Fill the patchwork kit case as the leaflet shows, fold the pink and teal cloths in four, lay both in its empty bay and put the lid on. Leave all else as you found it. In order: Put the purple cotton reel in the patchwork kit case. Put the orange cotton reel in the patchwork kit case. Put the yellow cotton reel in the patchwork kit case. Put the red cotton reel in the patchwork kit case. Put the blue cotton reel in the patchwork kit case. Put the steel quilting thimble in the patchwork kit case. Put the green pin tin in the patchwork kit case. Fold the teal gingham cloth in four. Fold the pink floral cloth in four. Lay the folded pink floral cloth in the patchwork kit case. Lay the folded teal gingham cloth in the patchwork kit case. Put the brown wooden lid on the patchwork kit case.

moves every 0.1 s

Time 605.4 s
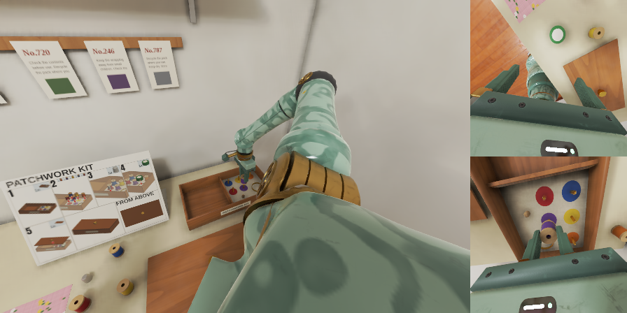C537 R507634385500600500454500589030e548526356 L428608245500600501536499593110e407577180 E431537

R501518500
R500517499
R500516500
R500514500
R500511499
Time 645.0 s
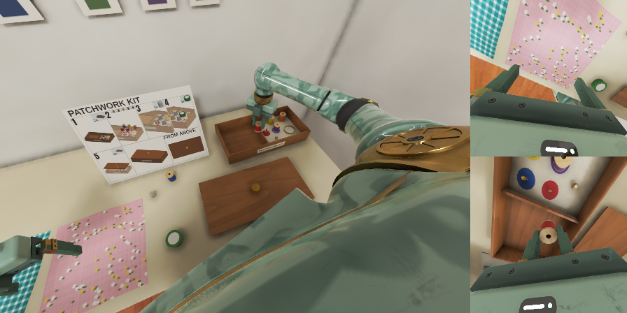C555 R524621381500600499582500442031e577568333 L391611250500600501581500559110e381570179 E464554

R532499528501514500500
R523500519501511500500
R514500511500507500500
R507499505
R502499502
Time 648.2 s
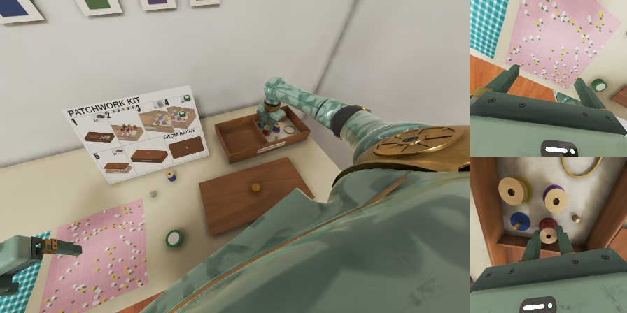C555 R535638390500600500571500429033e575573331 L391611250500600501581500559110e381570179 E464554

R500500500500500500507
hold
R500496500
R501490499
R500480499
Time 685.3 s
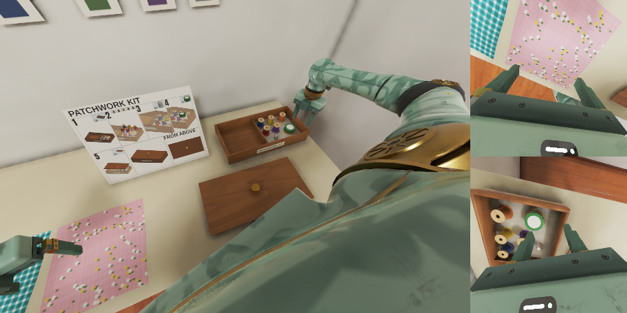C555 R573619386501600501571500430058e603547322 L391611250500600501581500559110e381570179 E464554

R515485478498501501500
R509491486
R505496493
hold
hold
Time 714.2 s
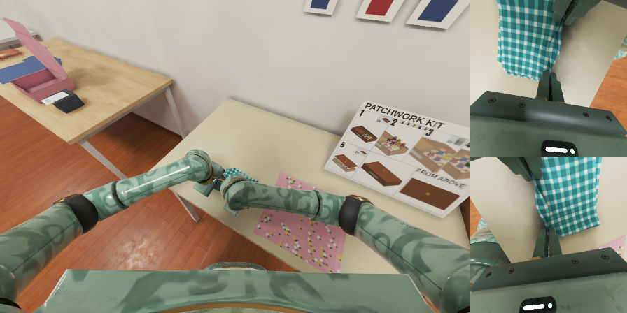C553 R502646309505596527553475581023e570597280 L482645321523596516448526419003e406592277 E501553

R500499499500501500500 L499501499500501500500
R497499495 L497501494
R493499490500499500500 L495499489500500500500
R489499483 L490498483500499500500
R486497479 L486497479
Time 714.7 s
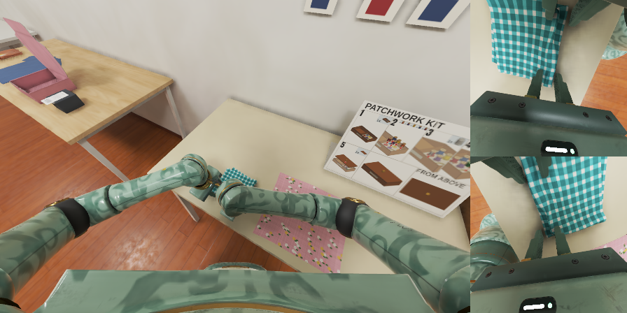C553 R499646304505596527553475581023e568598279 L478645316523596516448526419024e402592275 E501553

R486489479 L487490480
R490479484 L490480484
R495465492e490494509 L495466492
R499456497e494476529 L499456498
R500454500e497458544 L500453501
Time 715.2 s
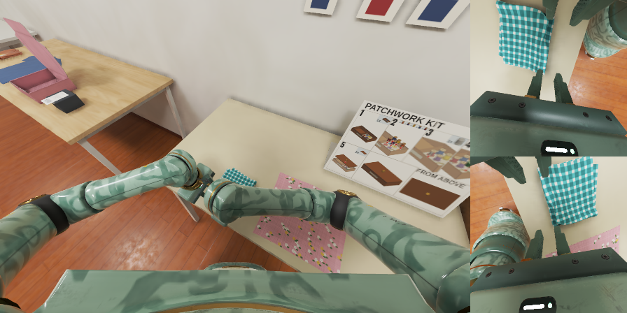C553 R495627298504596528552474581023e563591288 L475627311523596516448526419024e395585277 E501553

R501458501e497449546 L501458501
R501469500e497458534 L501469501
R501481499e498471520 L501481500
R501492499e499485509 L500491500
R501497500e499494503
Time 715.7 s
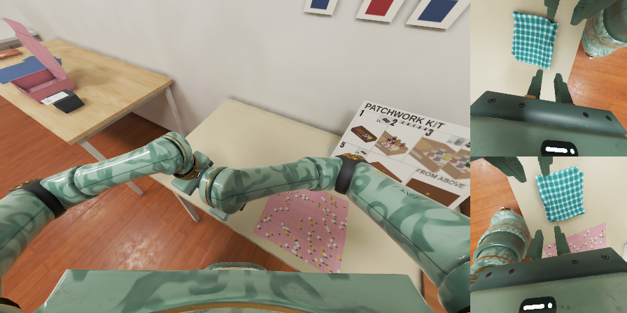C553 R495618298505596527552474581023e562578298 L475618311523596515447526419024e394580281 E501553

Re499499501
hold
hold
B498497500
B495491500
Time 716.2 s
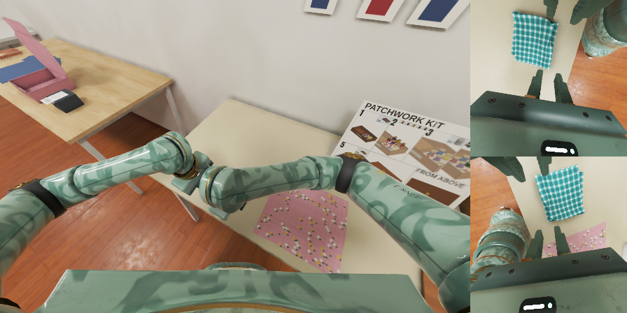C553 R496618298505596527553474581023e562578298 L475618311523596515448526419024e395580281 E501553

B491483500
B487476500
B483470500
B480466500
B477461500
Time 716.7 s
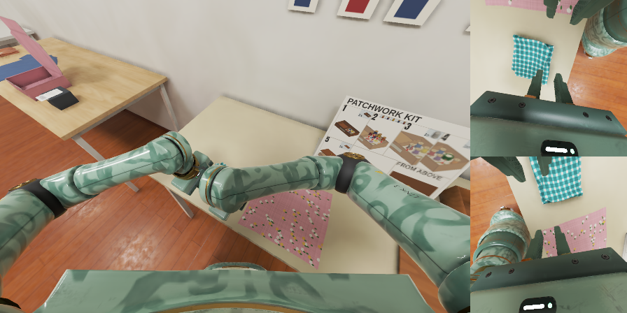C553 R496618298505596527553474581023e560578299 L475618311523596515448526419024e393580282 E501553

L501499499 B476457501
B474455501
B473453500
B473452500
R500499499 B474453500
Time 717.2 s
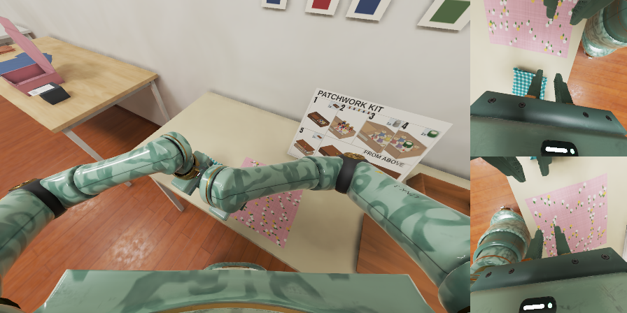C553 R495618298505596527553475581023e562578298 L475618311523596515447526419024e394580281 E501553

B474455500
B476458500
B478461500
B481466500
B483471500
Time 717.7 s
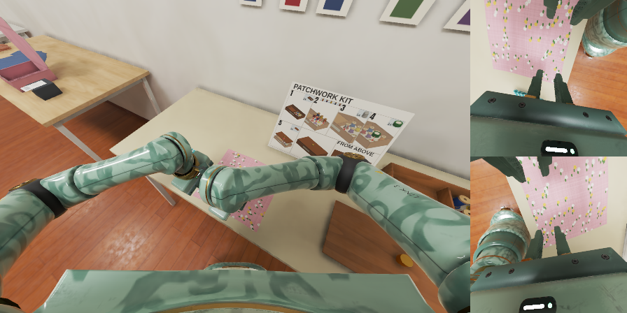C553 R495618298504596527553475581023e560578299 L475618311523596516447526419024e393580282 E501553

B487477500
B491484500
B495491500
hold
hold
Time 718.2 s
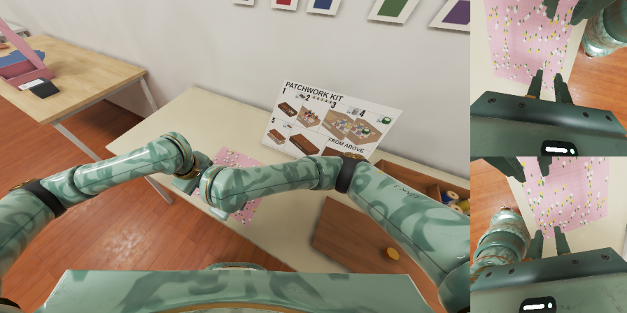C553 R495618298504596527553475581023e562578298 L475618311523596515447526419024e394580281 E501553

hold
hold
hold
R502500502500502500514 L499500499500498500514
R504501506499505501500 L497501497499495500500
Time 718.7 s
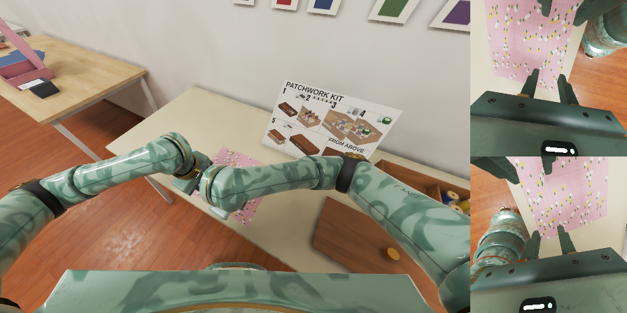C553 R496618299505596527554475580037e562578298 L475618311523596516449525418038e394580281 E501553

R508501512499509502500 L495502495498491500500
R511502517499513502500 L493504494498487501500
R514503522498517503500 L492505494497484501500
R514503524498519503500e514502497 L493505494497483501500
R515503524498519503500e513502496 L495505495497482501500
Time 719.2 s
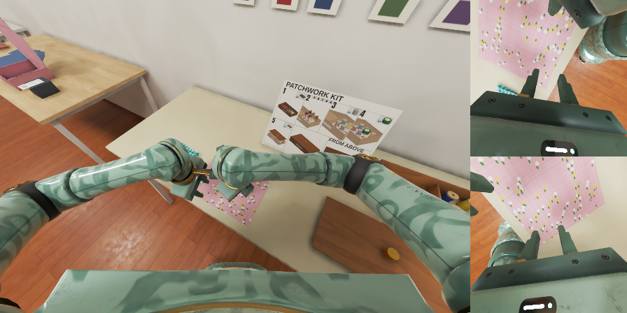C553 R502620309507597522575480563037e569578297 L471620308517597516472521406038e393580279 E501553

R514503523498519503500e511501497 L498505496497481500500
R512503523498519503500 L500505497496481500500
R511504522498519503500 L501505499496481501500
R510503522498519503500 L502504500497482501500
R509503522498519504500 L504503500497482501500
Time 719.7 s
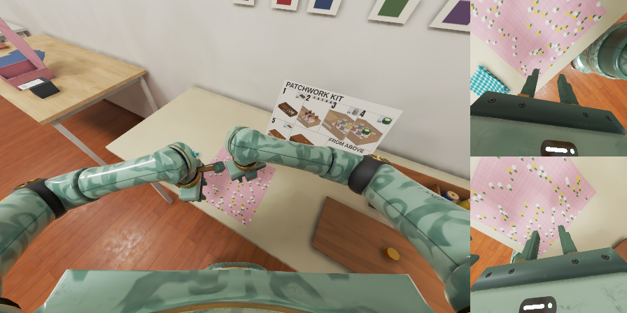C553 R508622321508599515593487534037e573577297 L471623307511598515505514401038e395580281 E501553

R508503521498519504500 L505503500497482501500
R507503520498518503500 L504503502497481501500
R506503520498518503500e498501500 L505503501496481500500
R504503519498518503500e497502500 L505502502496482500500
R503503518499516503500 L506502502497482501500
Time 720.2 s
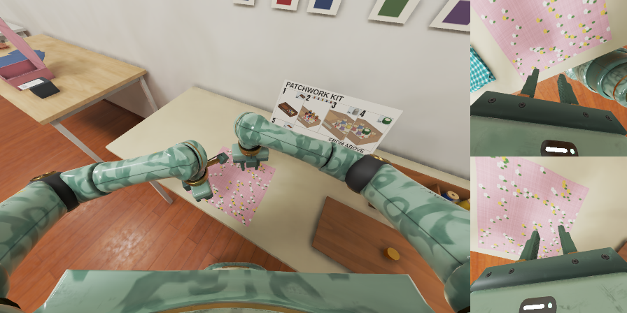C553 R511624333506600507600494499037e572577297 L474625308505599511541508409038e401580286 E501553

R503503518499513502500 L507503502497481501500
R502504523499514502500 L508503503497481500500e513502506
R500505527498517503500 L509502503497482500500
R497506529498519503500 L510502503497482500500
R495506529499519503500 L510502504497481501500
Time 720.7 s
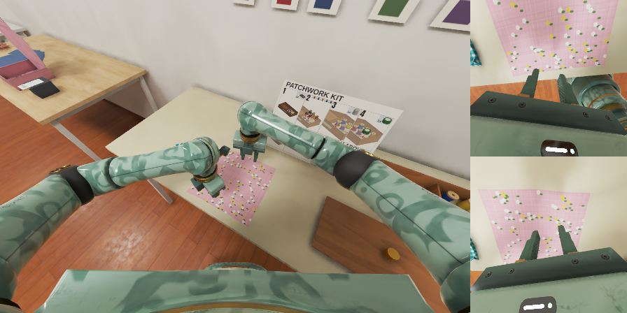C553 R511626345503600502596497472037e567576299 L479626310502600506567503425038e406580289 E501553

R493505526499517503500 L511503504496481501500
R492504522499515503500 L511503505497482500500
R493503516500511502500 L511502505497484500500
R495501510500507501500 L510501504498485500500
R497500504 L508501503498489500500
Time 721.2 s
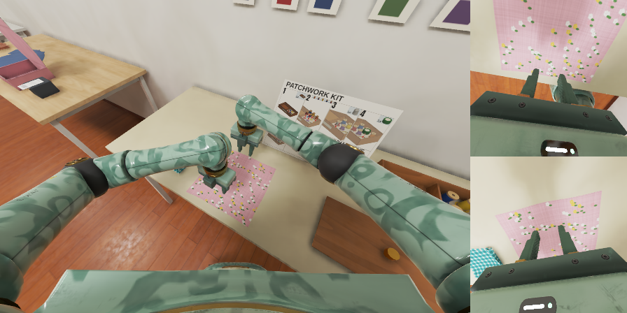C553 R508628354500600499588500452037e557573301 L484628312500600501586500449038e413578293 E501553

L505501501499494500500
L502500501500497500500
hold
L500499500500500500500
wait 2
R500504499 L500504499
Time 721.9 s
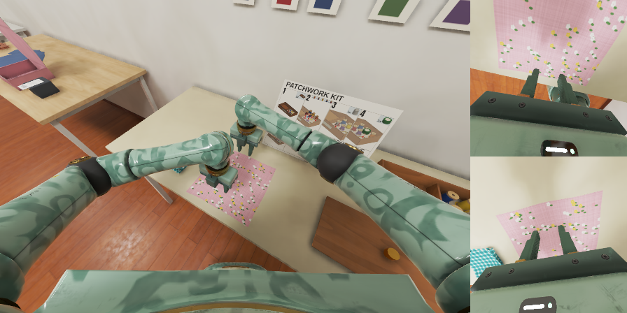C553 R507628354500600500588500453037e556573301 L485628313500600500588500452038e415578294 E501553

R500509499 L500510499e502509494
R500518498 L501519498e503515490
R500526497 L501526498
R500530497501500501500 L501530498
R499530497 L501530498
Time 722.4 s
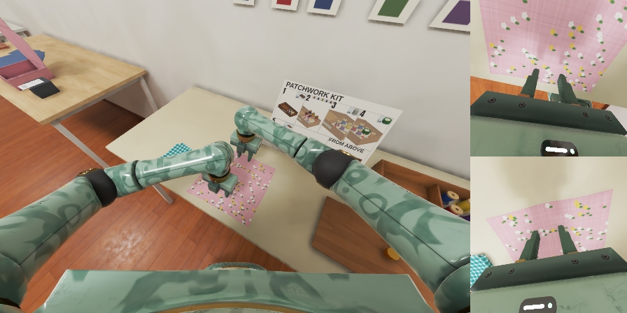C553 R507639353500600500588500453037e555577299 L485639312500600500588500452038e417585290 E501553

R499524498 L500524498
R500517498 L500517498
R500511500 L500512499
R500509500 L500509499
R500505499 L500505500
